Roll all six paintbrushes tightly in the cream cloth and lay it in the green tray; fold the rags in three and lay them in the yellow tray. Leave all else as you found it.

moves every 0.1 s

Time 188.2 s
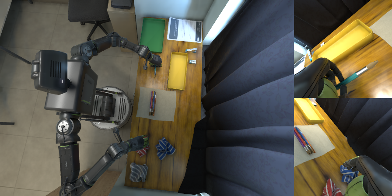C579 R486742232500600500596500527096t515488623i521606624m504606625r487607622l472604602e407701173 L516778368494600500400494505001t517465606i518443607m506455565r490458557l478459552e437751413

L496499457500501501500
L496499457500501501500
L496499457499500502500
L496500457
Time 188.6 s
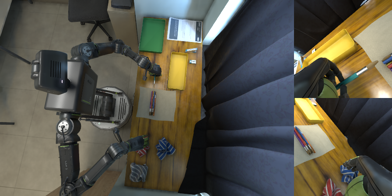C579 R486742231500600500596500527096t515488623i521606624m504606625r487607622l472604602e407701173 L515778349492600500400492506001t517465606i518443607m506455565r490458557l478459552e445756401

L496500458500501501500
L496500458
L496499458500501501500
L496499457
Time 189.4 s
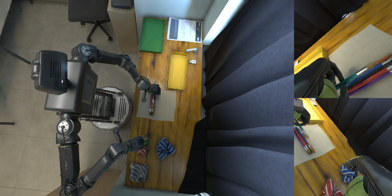C579 R486742231500600500596500527096t515488623i521606624m504606625r487607622l472604602e407701173 L512779314489599501401489507001t517465606i518443607m506455565r490458557l478459552e457759373

L497510467e510493482
L497512474499500500500e505497484
L498511482
L498509488
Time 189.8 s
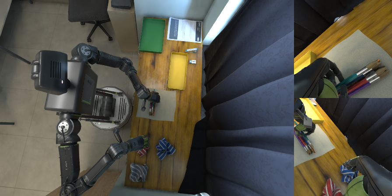C579 R486742231500600500596500527096t515488623i521606624m504606625r487607622l472604602e407701173 L511784299488599501401488508001t517465606i518443607m506455565r490458557l478459552e459757366

L498504495
L499500499
hold
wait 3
L499500502
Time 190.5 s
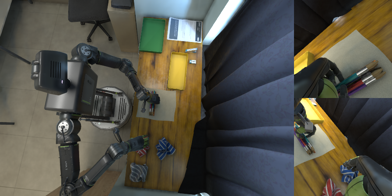C579 R486742231500600500596500527096t515488623i521606624m504606625r487607622l472604602e407701173 L511786297488599500401488508001t517465606i518443607m506455565r490458557l478459552e459758365

hold
hold
hold
L500500501
L500501501
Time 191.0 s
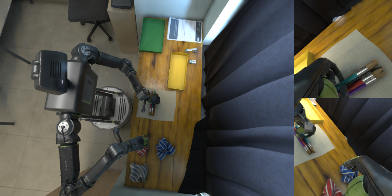C579 R486742231500600500596500527096t515488623i521606624m504606625r487607622l472604602e407701173 L511786298488599500401488508001t517465606i518443607m506455565r490458557l478459552e459758365

L499503501
L499505501501501501500
L499504501t502497499r500499500
L500502500
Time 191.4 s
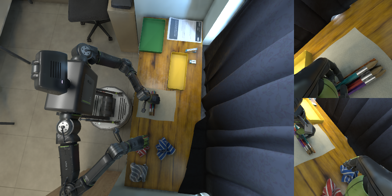C579 R486742231500600500596500527096t515488623i521606624m504606625r487607622l472604602e407701173 L511788298487599501401487508001t518465606i518443607m506455565r490458557l478459552e458758365

hold
hold
L499499501
hold
Lt500497499
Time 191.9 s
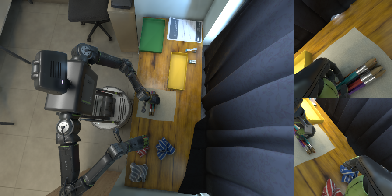C579 R486742231500600500596500527096t515488623i521606624m504606625r487607622l472604602e407701173 L511789298487599501401487509001t519465606i518443607m506455565r490457558l478459552e458758365

Lt500499500i500501500
Lt500501500i500499500
Lt500503500i499497500
Lt500505500i499496500
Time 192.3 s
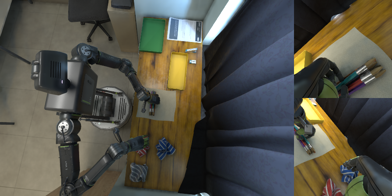C579 R486742231500600500596500527096t515488623i521606624m504606625r487607622l472604602e407701173 L511789298487599501401487509004t519467606i518441608m506455565r490457558l478459552e458758365

Lt500504500
Lt500501500i500497500m500501504r500502503l500500502
Lt499500500m500500506r500502504l501502503
Lm500500506r500501502l501501505
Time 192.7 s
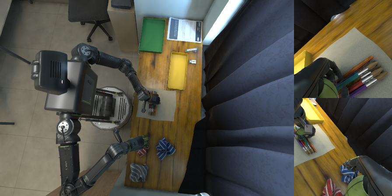C579 R486742231500600500596500527096t515488623i521606624m504606625r487607622l472604602e407701173 L511789298487599501401487508008t519470607i518437608m506456568r490459560l478460554e458758365

Lm500500505r500500502l500500503
Lr500500502l500500503
Lm500501502
Lr500500502
L499498501i500499500m500500501r500500502l501500502
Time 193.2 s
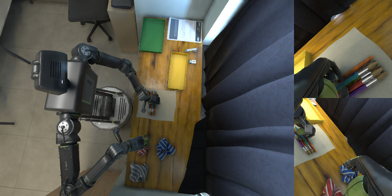C579 R486742231500600500596500527096t515488623i521606624m504606625r487607622l472604602e407701173 L511789298487599501401487508008t518470607i518437608m506457574r490459563l478461558e458758365

L499494501r500500502
L499490501t499502500i499498500r500500502
L499484501
L498479502t499504500i499496500r500501501e510489504
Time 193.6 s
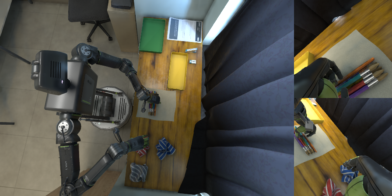C579 R486742231500600500596500527096t515488623i521606624m504606625r487607622l472604602e407701173 L511784298487599501401487509011t517471606i517435608m506456574r490459565l479461560e459757364

L493477507499502499500t500503500e513484517
L488478515498504498500t500504500i500496500e507488526
L482484521497505498500e497497530
L479490524497506497500t500503500i500497500
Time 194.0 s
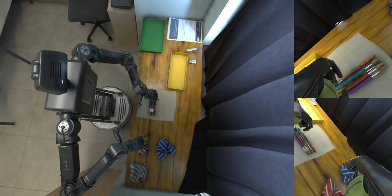C579 R486742231500600500596500527096t515488623i521606624m504606625r487607622l472604602e407701173 L507776303490599499401490514017t517475606i517431608m506456574r490460566l479461560e462753374

L478493525497507497500
L478493525497507497500t499503500i499497500
L479494525496506497500
L479495525497506498500t500503500i500498500
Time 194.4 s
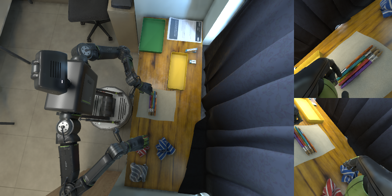C579 R486742231500600500596500527096t515488623i521606624m504606625r487607622l472604602e407701173 L497774314495600495403497524022t516479606i516427608m506456574r490460566l479461560e454755389

L481495522497506498500t500502500
L484495518498505498500t500502500i500499500
L488496514498503499500
L492497510499502499500
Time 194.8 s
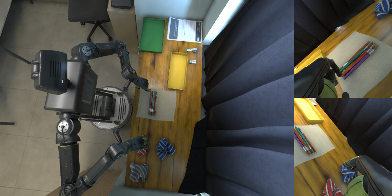C579 R486742231500600500596500527096t515488623i521606624m504606625r487607622l472604602e407701173 L491772321497600492405500530024t516481606i517426608m506456574r490460566l479461560e448754400

L496498505
hold
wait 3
Lt500500501i500498502m500500501
Lt501504508i499492510m499499512r500501505l500501501
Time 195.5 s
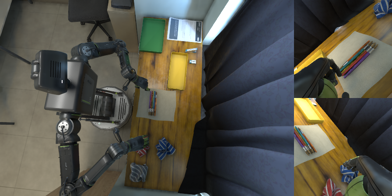C579 R486742231500600500596500527096t515488623i521606624m504606625r487607622l472604602e407701173 L490772322498600492405500531024t516481606i517426608m506456574r490460566l479461560e447754401

Lt501514516i501481516m498489533r499498527l501503513
Lt499525515i502476513m498461546r496472551l499491537
Lt499526508i504482506m498441536r497440548l493459546
Lt499517501i504492501m500450517r499442527l491438529
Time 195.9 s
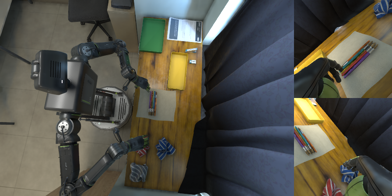C579 R486742231500600500596500527096t515488623i521606624m504606625r487607622l472604602e407701173 L490772322498600492405500531079t516505624i518399625m504421623r487435618l478451598e447754401

Lt499507499i503495499m500477502r501460504l494449506
Lt499502499m500491499r501483498l499472493
Ll501489495
Rt500501500i500499500m500499500r500499500 Lt499498501i500502501m500501500r500500499l500497499
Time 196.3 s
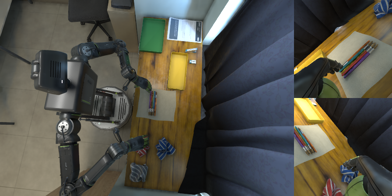C579 R486742231500600500596500527096t515488623i521606624m504606625r487607622l472604602e407701173 L490772322498600492405500531096t516511623i521395624m504395625r488394622l472398603e447754401

R499500502 L499500501t499500500i500500501m500500501r499500500l500499499
R499501504i500498501l500499500 Lt500498501i500503501m500502500r500502500l500501501
R499503507t500501501m500498500r500498500l500498501 L500501501t500499500i500501500
R499504509t500503501i500498501m500499500r500499500l500499500 L500501500500501500500t500497501m500501500r500501500l500501500
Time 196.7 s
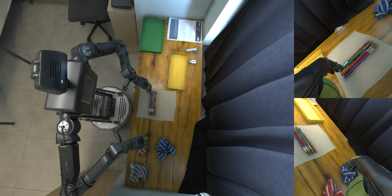C579 R486742232500600500596500527096t515489623i521604625m504605625r487606622l472603603e408701173 L490772322498600492405500531096t515510623i521398625m504396625r488395622l472398604e447754401

R500506512501500500500i500497501m500496500r500496500l500498501 L500502500t500495501i500499499r500503500
R500507514i500498500m500499500r500499500l500501500 L500502500500501500500t500490502i501500500m500502500r500505500l500502501
R499508515t500504500i500496500m500495500r500495500l500497502 L500502500500501500500t500497500i500500499m500505500
R499508516500500501500t500502501i500499500m500499500r500495500l500496502 L499502499500501500500t500499500i500499499r500504500l500502502
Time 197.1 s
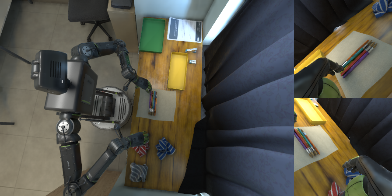C579 R486746238500600501596500527094t515492624i521600626m504602625r488602622l472602603e412702174 L490773322497600492405500533086t515502625i521403627m504399625r488400622l472400604e446754401

R500509516t500511502i500497501m500497500r500495500l500495503 L499503499500501500500t500500499m500505500r500503500l500503502
R500508515501500500500t500503500i500495500m500495500r500496500l500499501 L500503500500501500500t500498500i500497498m500505500r500504500l500501501
R499508515i500496499r500496500l500496502 L500502500500501500500t500496500i500502498m500505500r500504500l500503502
R499509515501500500500t500498498i500498499m500495500r500495500l501497501 L500502499500501500500t500495501i500495499m500501500r500502500l500502501
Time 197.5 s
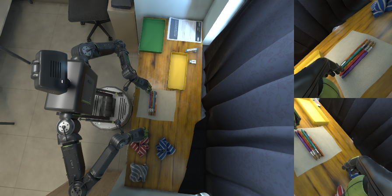C579 R486750245499600502596500527082t515499626i521594626m504597625r488596622l472598606e417703175 L491775321497600492406500534081t515501625i521405627m504405625r488405622l472403606e446754401

R499509515t500500499i500496500m500495500r500495500l501495502 L500502499500501500500t500485501i500501500m500503500r500501500l500502501
R499508515t500504500i500494500m500495500r500496500l500497501 L500502499500501500500t500497500i500501499m500505500r500505500l500502501
R499508515501500500500t500505500m500495500r500496500l499498501 L499502500500501500500t500501499i500508499l500504501
R500508515t500506500i500495500m500495500r500496500l499498501 L499503500500501500500t500502499m500505500r500505500l500504502
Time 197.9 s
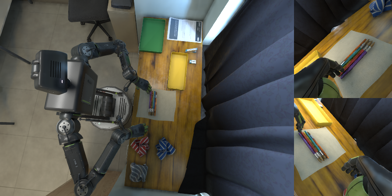C579 R486754251498600503596501527074t515501625i521589625m504591625r488590622l473590609e423705177 L491776320497600493406500535071t515495625i521408626m504410625r488409622l472407608e446755401

R499508516i500496500m500495500r500496500l500498500 L499503500500501500500i500507499m500505500r500505500l500504501
R499509515500500501500t500504500i500495500m500495500r500496500l500497500 L500502499500501500500t500497500i500503500m500505500r500505500l500505501
R499509515501500501500t500504500i500496500m500495500r500496500l500497500 L500502499500501500500t500496500i500504500m500505500r500505500l501506501
R500509515t500504500i500496500m500495500r500496500l500497500 L500502499500501500500i500504500m500504500r500504500l500505500
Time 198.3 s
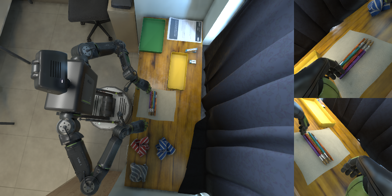C579 R486759257497600504596501527063t515506625i521584625m504585625r488585622l472586609e429707180 L491778320497600493407499537063t515493625i521414626m504416625r488415622l472413609e446755401

R499508515t500504500i500496500m500495500r500495500l500496500 L499503499500501500500t500497500m500504500r500504500l500504500
R499508515t500504500i500496500m500496500r500495500l500496500e514501507 L499503499500501500500t500497500i500504500m500504500r500504500l500504500
R499508515501500500500t500504500i500495500m500496500r500495500l500496500e513504508 L499502500500501500500t500496500i501505500m500505500r500505500l500504500
R500509514t500504500i500496500m500496500r500496500l500496500e512506508 L500502500500501500500t500495500m500504500r500505500l500504500
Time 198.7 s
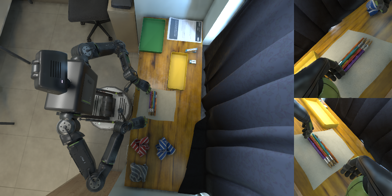C579 R486763264497600505596501527053t515511625i521579625m504579625r488579622l473581609e435709183 L491779319496600493408499538054t515489625i521419626m504421625r488420622l472419609e445755401

R500510513t500505500i500496500m500495500r500496500l500496500 L500502499500501500500i500505500m500504500r500505500l500504500
R500510513501499500500t500506500i500496500m500496500r500496500l500496500 L500502499500501500500t500496500i500505500m500504500r500504500l500504500
R500515518i500495500m500496500r500496500l500496500 L500503499t500496500i500505500m500505500r500504500l500504500
R501523525t500505500i500496500m500496500r500496500l500496500 L500503499500501500500t500495500i500505500m500504500r500504500l500504500
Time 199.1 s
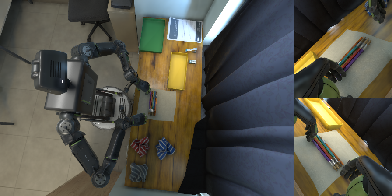C579 R487768270497600506596501528042t515517625i521573625m504574625r488574622l472576609e440713187 L491781319496600493408499539043t515484625i521425626m504426625r488426622l472424609e445755401

R502527526t500505500i500497500r500497500l500497500 Lt500495500i500504500m500503500l500503500
R502525522t500505500i500497500m500497500r500497500l500497500 L500501500500501500500t500495500i500504500m500503500r500503500l500503500
R501520517t500505500 L499501500t500495500
R501515513t500506499i500497500m500498500 Lt500493498i500504499m500502499
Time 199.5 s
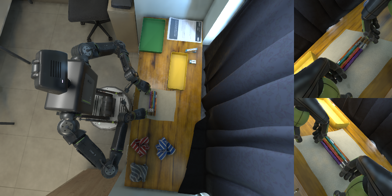C579 R488779279497600506596502528032t516523625i521569625m504570625r488570622l472572609e447721195 L492782319496600493409499541033t515478625i521430626m504430625r488430622l472428609e445756401

R500508508t500501500i500499500m500499500 L499500500t501488497i500507498m500504499
R499502503t499500500i500501500 Lt499500500i500499500m499500500
Ri500501500 Li500497501m500499501
Lt499505502
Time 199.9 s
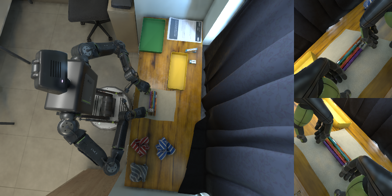C579 R488782281497600506596501528030t515524624i521569625m504569625r488570622l472572609e448723197 L492782319496600493409499541027t515474624i521432625m504432625r488430622l472428609e445756401

hold
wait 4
L499499499
hold
hold
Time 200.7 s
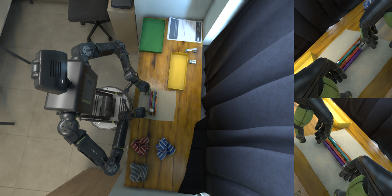C579 R488782281497600506596501528030t515524624i521569625m504569625r488570622l472572609e448723197 L491782318496600493409499541029t515475625i521431626m504431626r488430622l472428609e445756400

R500500500 L499499500
R500502500 L499501500
R499504500 L498504500
R499506500 L498507500
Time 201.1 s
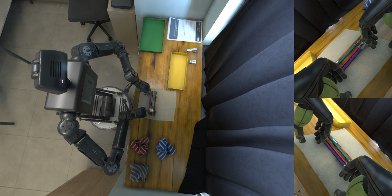C579 R488783281497600506596501528030t515524624i521569625m504569625r488570622l472572609e448723197 L491783318496600493409499541029t515475625i521431626m504431626r488430622l472428609e444756400

R500508500 L498509501
R501510500 L498509501
R500510500 L498509500
R500507500 L498507500501500500500
